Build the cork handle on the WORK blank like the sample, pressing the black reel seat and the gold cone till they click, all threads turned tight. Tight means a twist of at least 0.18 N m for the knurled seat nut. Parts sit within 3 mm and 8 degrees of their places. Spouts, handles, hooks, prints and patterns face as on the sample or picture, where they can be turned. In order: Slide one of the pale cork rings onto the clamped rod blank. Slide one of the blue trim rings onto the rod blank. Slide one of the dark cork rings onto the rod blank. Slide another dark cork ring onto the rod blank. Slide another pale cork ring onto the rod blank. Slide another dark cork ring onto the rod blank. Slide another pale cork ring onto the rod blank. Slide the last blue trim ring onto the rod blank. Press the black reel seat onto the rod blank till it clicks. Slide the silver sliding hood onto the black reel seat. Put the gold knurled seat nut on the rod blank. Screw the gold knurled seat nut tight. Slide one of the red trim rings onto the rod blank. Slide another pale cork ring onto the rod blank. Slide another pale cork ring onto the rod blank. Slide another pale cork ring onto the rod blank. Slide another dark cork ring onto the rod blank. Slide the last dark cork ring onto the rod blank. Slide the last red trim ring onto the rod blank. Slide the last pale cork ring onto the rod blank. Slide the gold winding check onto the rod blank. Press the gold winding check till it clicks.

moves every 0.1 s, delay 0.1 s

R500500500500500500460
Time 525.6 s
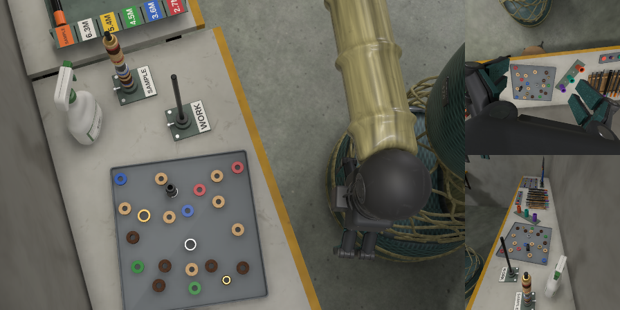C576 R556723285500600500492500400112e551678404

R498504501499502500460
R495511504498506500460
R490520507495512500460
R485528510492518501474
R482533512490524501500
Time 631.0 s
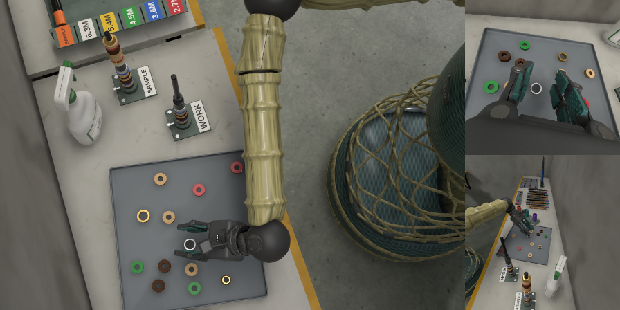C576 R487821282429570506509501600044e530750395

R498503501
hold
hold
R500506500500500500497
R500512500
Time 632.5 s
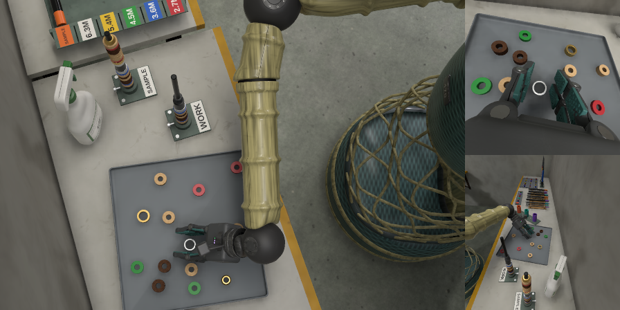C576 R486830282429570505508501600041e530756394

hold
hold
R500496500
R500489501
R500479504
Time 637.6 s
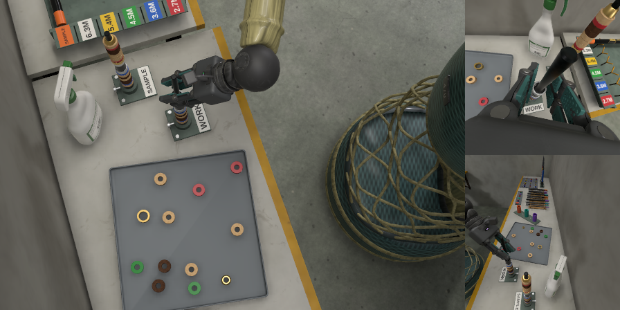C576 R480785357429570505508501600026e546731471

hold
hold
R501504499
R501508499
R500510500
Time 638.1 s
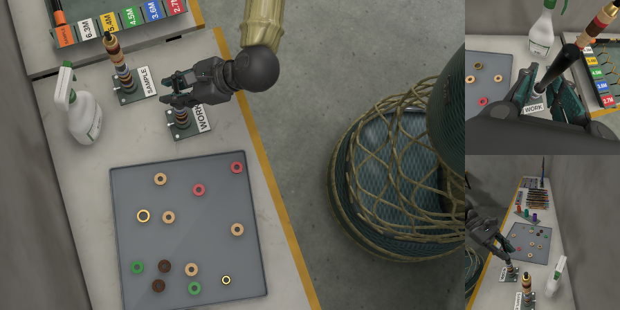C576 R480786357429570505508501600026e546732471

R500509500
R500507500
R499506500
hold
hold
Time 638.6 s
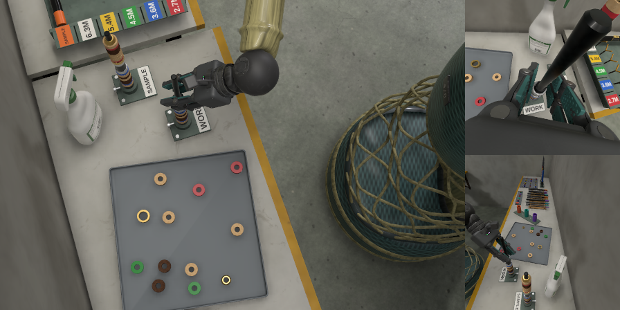C576 R480789357429570505508501600026e545734471

R499504500500500500518
hold
hold
hold
hold
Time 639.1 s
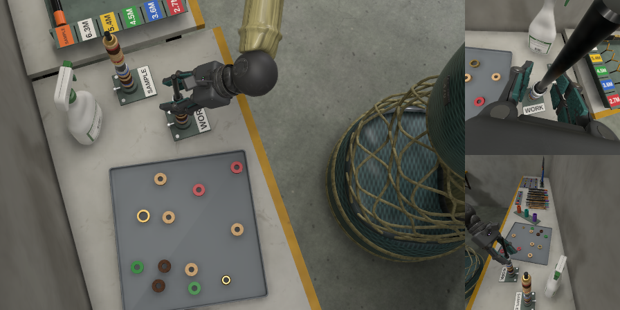C576 R479791357429570505509501600044e545734471

hold
hold
R507502499
R516505498
R525509497
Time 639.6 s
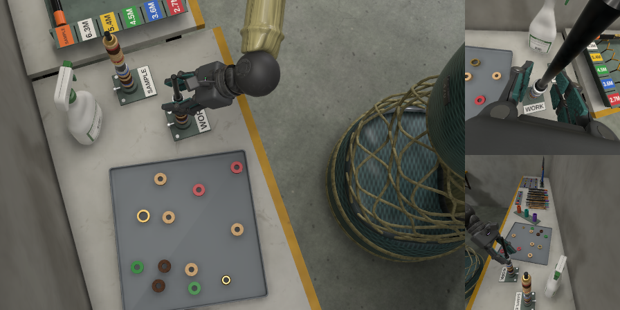C576 R482791357429570505508501600044e545734471

R531511496
R528511490
R521510482
R511510469e484509471
R504510458e480509461
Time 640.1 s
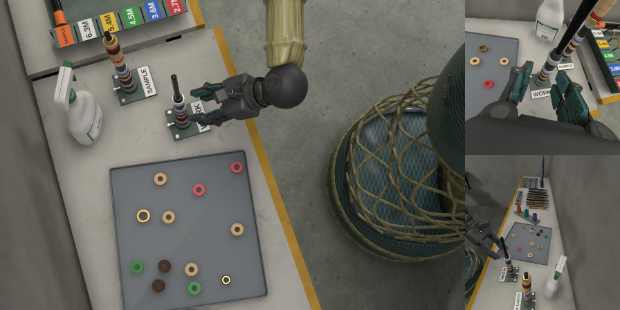C576 R495797351429570505508501600044e544736469

R497510451e479508454
R493509449e480509449
R489508449
R486510450
R482513453
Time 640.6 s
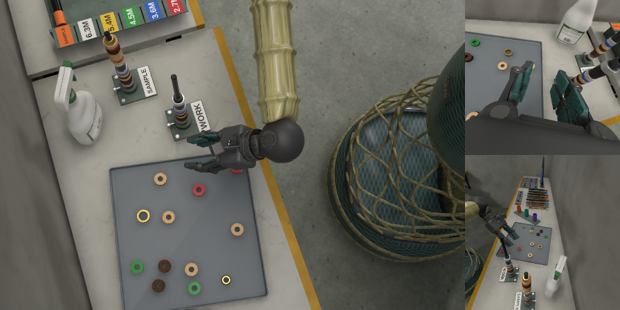C576 R492802325429570506509501600044e533741443

R477515456
R472518460
R467520466
R462523474
R459524481
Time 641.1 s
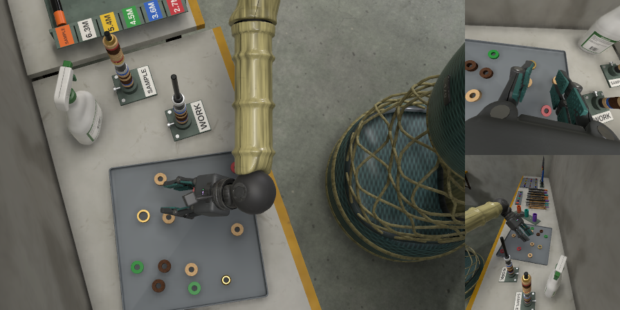C576 R478811303430571506509500600044e529747419

R460524489
R463521495
R471516500
R481511501
R490505502
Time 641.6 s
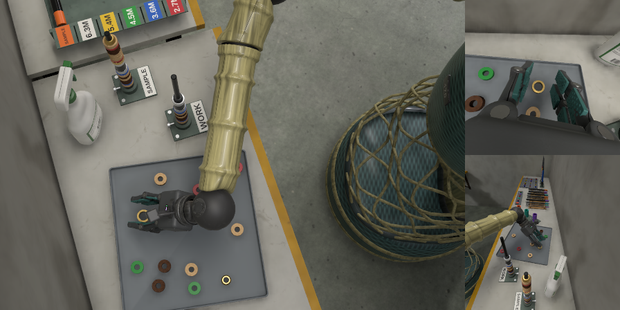C576 R459823298429571506509501600044e529755409

hold
hold
hold
R500506500
R500512500
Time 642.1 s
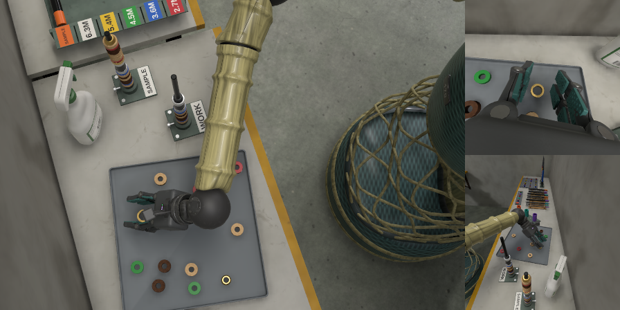C576 R458823298429570505509501600044e529756409

R500515500
R500513500
R501508500
R500504500
R500501500
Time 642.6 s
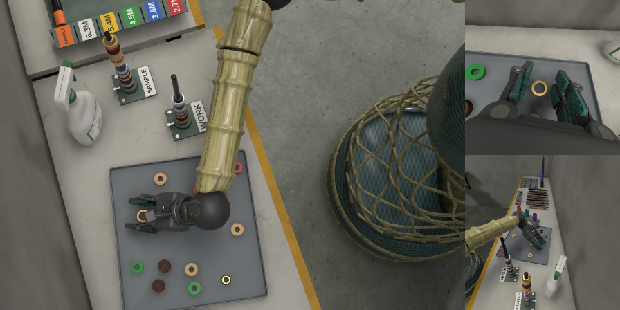C576 R458830298429570505508501600045e529759408

hold
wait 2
R500500500500500500460
R500500500500500500460
R500500500500500500460
R500500500500500500470
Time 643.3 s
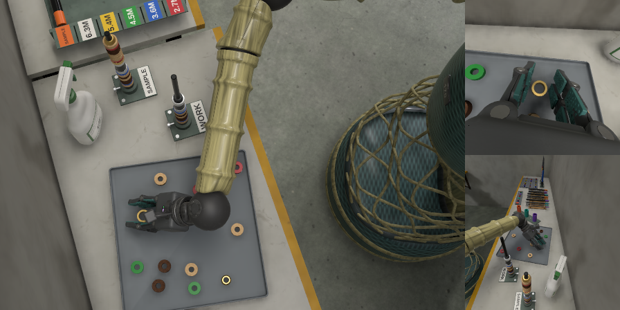C576 R458830298429570505508501600030e529759408

R500498500
R501492501
R501484502
R502472504
R503462507e500481515
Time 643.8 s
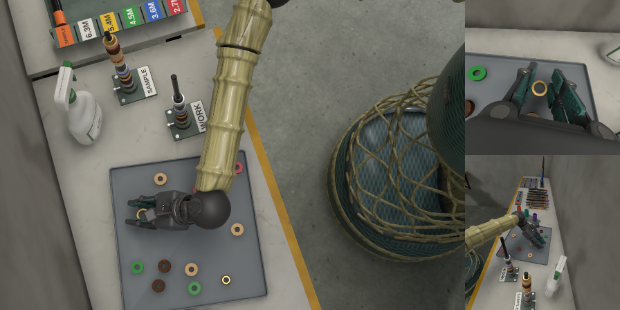C576 R458827299429570505508501600030e529757409

R505454513
R507452518
R508453521
R509453523
R510454525
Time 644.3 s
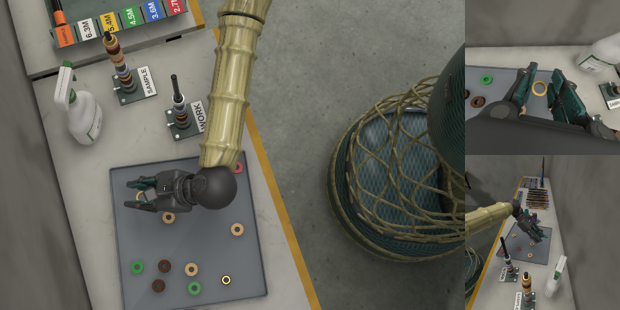C576 R461803307429570505508501600030e529744420

R510455527
R510456528
R511457529e510478532
R512458530
R512459531
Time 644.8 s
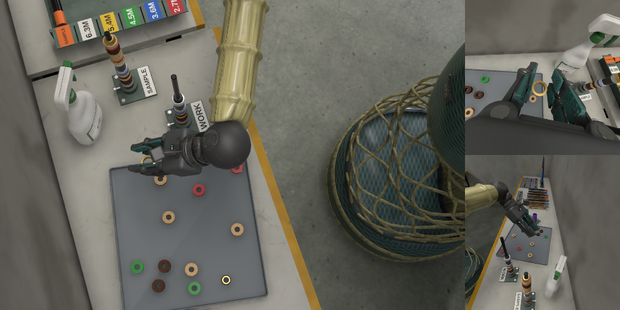C576 R466779321429570505508501600030e533730436

R513459532
R514462534
R514465537
R515469539e518487537
R515478539e519493539
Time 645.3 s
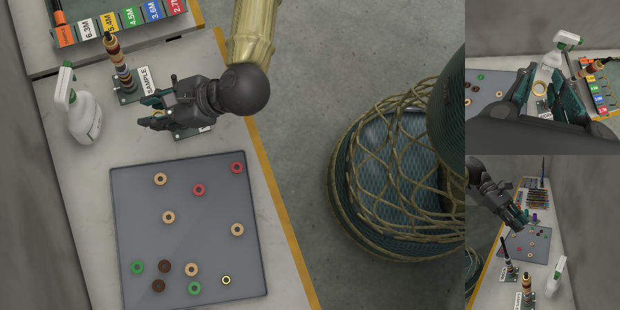C576 R473758339429570505508501600030e541719454

R514487537e518497535
R511497529
R507503519
R503504509
hold
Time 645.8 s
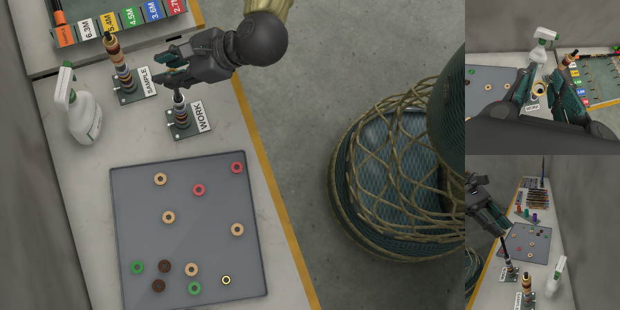C576 R480752357429570505508501600030e548717471

hold
hold
R501503499
R501506499
R500508499
R500510499
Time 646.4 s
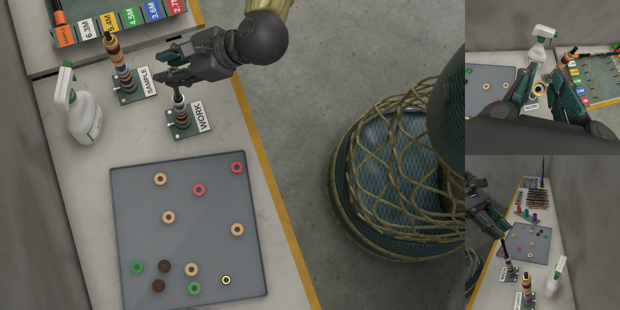C576 R480753357429570505508501600030e549718471

R501514500
R501518500500499500500
R500526500500493500500
R500533499500487500500
R500531500500485500500e507524519
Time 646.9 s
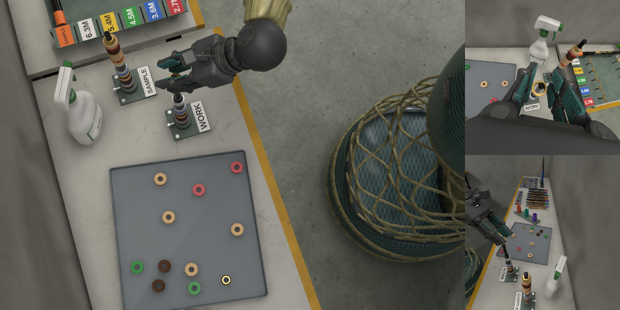C576 R480763357429570503504501600030e549722473

R500525500500485500500
R500526499499484500500
R501530499499485500500
R501526500500491500500
R500516500
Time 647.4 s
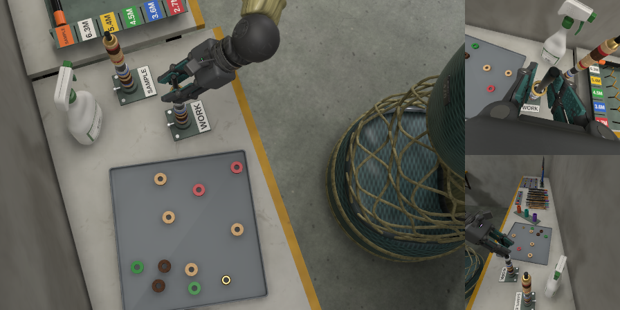C576 R480779357431570483477501597030e553734483

R500508498
R500505499
R500503500
hold
R500503500500500499500
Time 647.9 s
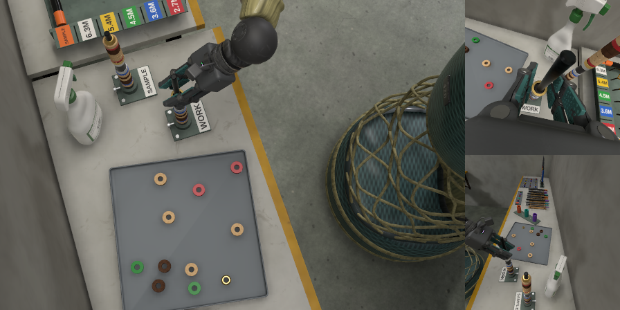C576 R480783357431570481474501597030e553736483

hold
hold
R500503501500508500500
R500503501500515500500e489503485
R501502500500518499500
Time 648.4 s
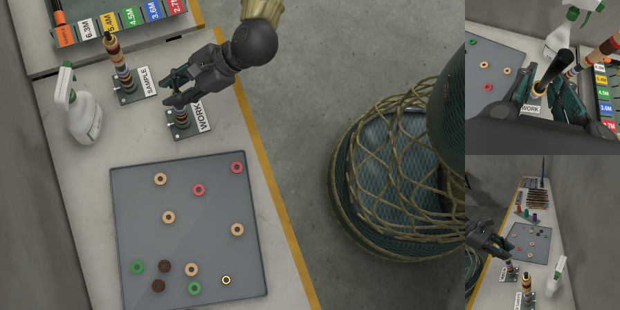C576 R480784357430570486481501598030e552736482

R501501500500519499500
R501501500500519499500
R501501500500519499500
R501501500500519499500
R501501500500519499500
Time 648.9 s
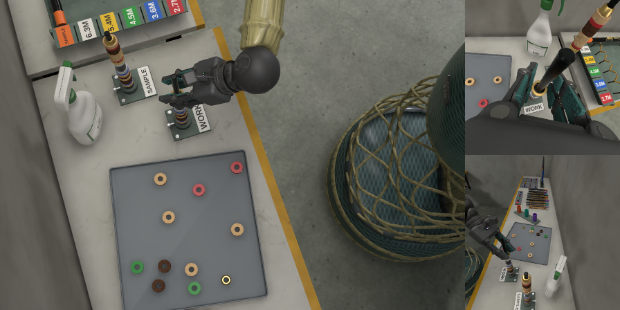C576 R480784357429570510515501599030e545735471

R501501500500520499500
R501501500500518500510
R501501500500511500503
R502502499
R506506498
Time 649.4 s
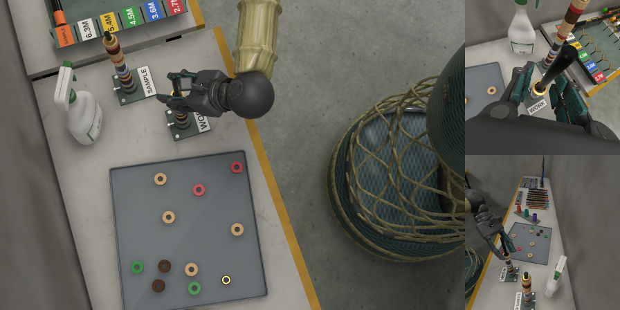C576 R480784358435570529541501591036e540735459

R512512495501501502500e497511496
R516518492501501503500e496511493
R517519492501500503500e496510492
R513513496e498502495
R507507501e501490500
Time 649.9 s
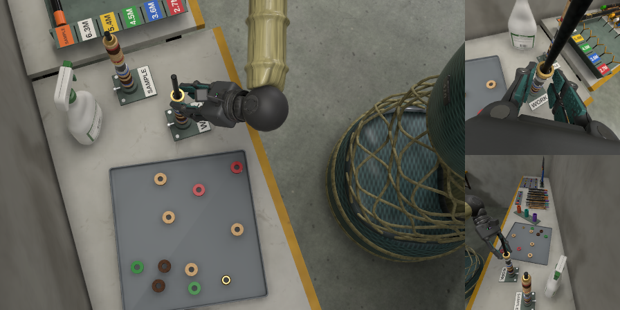C576 R487792355432567530542501591033e538739457

R496503507501499500500e503483503
R486502511501498500500e505486509
R479502513500497499500e505496510
R479502511500498499500e504500510
R485502504
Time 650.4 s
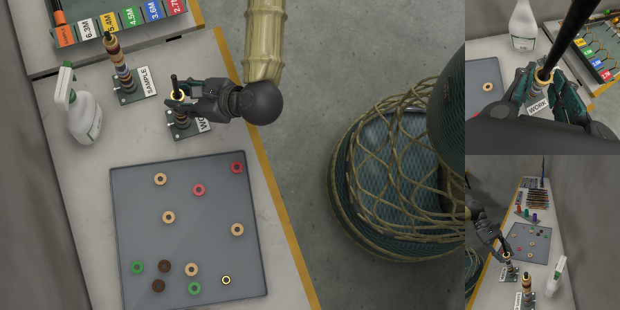C576 R482793358430567527537501593034e539734459

R494501496500500500500
R505500491500499500500
R516500491500497500500
R522500490500496500500
R521500491500497500500
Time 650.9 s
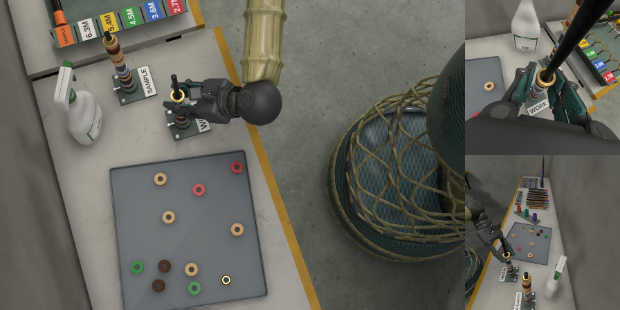C576 R483793356430567525535501594033e539734459

R515500498
R507499505
R494499509500498499500
R483500510500497500500
R478500510500497500500
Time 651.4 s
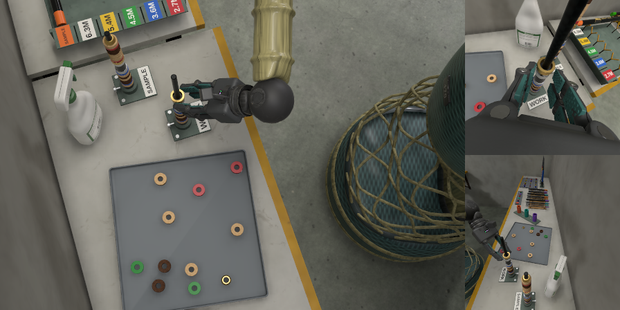C576 R486793356429567522530501595034e540733461

R479500508500498500500
R485500502
R494500495
R507500492500499500500
R517499492500497500500
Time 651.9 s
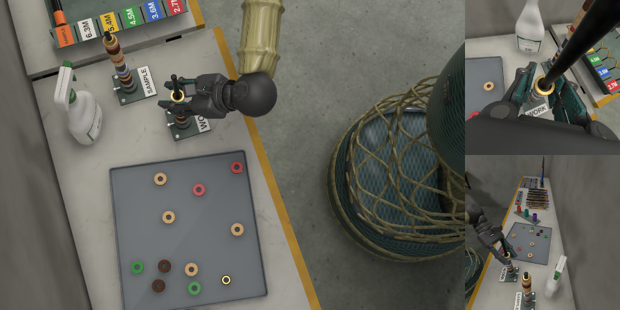C576 R479794357428567520528501596034e541733462

R522499492500496500500
R521499493500497500500
R515499499500498500500
R506499505
R493500509500498500500e505503510
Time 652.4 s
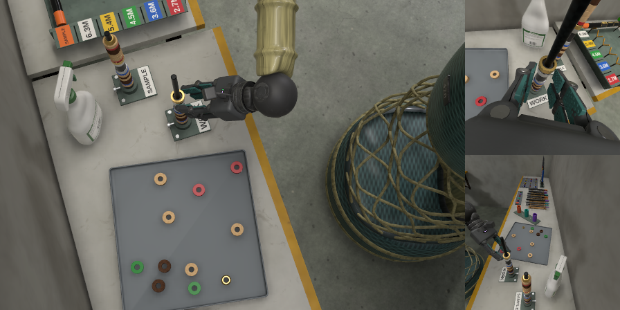C576 R489794356428567517523501597033e542733463

R483500508500497500500e505504511
R478500508500497500500
R478500506500498500500
R485500500
R495500494
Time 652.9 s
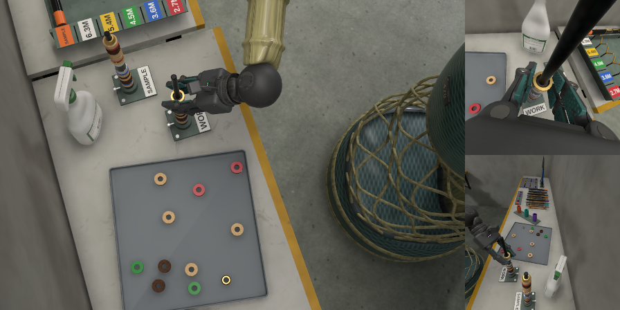C576 R480794358427567513518501598033e543733467

R508500492500498500500
R518500494500497500500
R523500494500497501500
R522500495500497500500
R515500501
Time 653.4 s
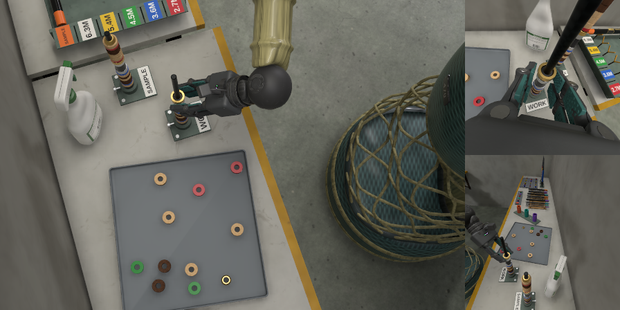C576 R486794356426566511515501599034e543733467

R505500506
R492500507500498500500
R482500506500497500500
R477500506500497500500
R478500504500498500500
